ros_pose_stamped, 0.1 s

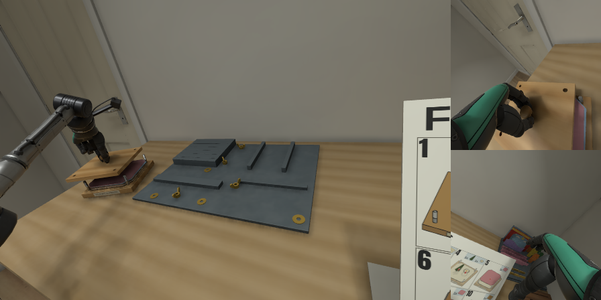R 449 -341 338, 43 0 -90, 90 0 43, 96, tips 15 -12 123, 21 106 124, 4 106 125, -13 107 122, -28 104 102. L 425 800 94, 2 2 -100, -20 -98 -2, 13, tips 15 -32 124, 24 -60 125, 6 -59 125, -10 -43 56, -22 -41 51. Base. Head 39 11. Camera 218 59 330, 66 62 -42, 60 -78 -20
right_pose: {position: {x: 0.4494, y: -0.3408, z: 0.3382}, orientation: {x: 0.691, y: 0.689, z: 0.153, w: 0.155}}
right_gripper: {position: 0.0960}
right_thumb: {thumb_x: 0.0150, thumb_y: -0.0121, thumb_z: 0.1231}
right_index: {index_x: 0.0211, index_y: 0.1057, index_z: 0.1242}
right_middle: {middle_x: 0.0040, middle_y: 0.1063, middle_z: 0.1253}
right_ring: {ring_x: -0.0125, ring_y: 0.1067, ring_z: 0.1216}
right_little: {little_x: -0.0281, little_y: 0.1044, little_z: 0.1022}
left_pose: {position: {x: 0.4248, y: 0.8002, z: 0.0936}, orientation: {x: -0.995, y: 0.102, z: -0.007, w: 0.010}}
left_gripper: {position: 0.0130}
left_thumb: {thumb_x: 0.0151, thumb_y: -0.0316, thumb_z: 0.1238}
left_index: {index_x: 0.0237, index_y: -0.0605, index_z: 0.1252}
left_middle: {middle_x: 0.0061, middle_y: -0.0587, middle_z: 0.1246}
left_ring: {ring_x: -0.0099, ring_y: -0.0428, ring_z: 0.0558}
left_little: {little_x: -0.0216, little_y: -0.0414, little_z: 0.0507}
base: {forward: 0.0000, left: 0.0000, turn_left: 0.000}
head: {pan: 0.680, tilt: 0.193}

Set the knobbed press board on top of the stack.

right_pose: {position: {x: 0.4493, y: -0.3412, z: 0.3382}, orientation: {x: 0.691, y: 0.689, z: 0.153, w: 0.155}}
right_thumb: {thumb_x: 0.0149, thumb_y: -0.0120, thumb_z: 0.1231}
left_pose: {position: {x: 0.4267, y: 0.7963, z: 0.0944}, orientation: {x: -0.995, y: 0.103, z: -0.007, w: 0.011}}
left_gripper: {position: 0.0003}
left_thumb: {thumb_x: 0.0160, thumb_y: -0.0381, thumb_z: 0.1221}
left_index: {index_x: 0.0236, index_y: -0.0569, index_z: 0.1242}
left_middle: {middle_x: 0.0059, middle_y: -0.0559, middle_z: 0.1237}
left_ring: {ring_x: -0.0100, ring_y: -0.0431, ring_z: 0.0556}
left_little: {little_x: -0.0209, little_y: -0.0406, little_z: 0.0512}
base: {forward: 0.0001, left: 0.0001, turn_left: 0.000}
head: {pan: 0.679, tilt: 0.193}
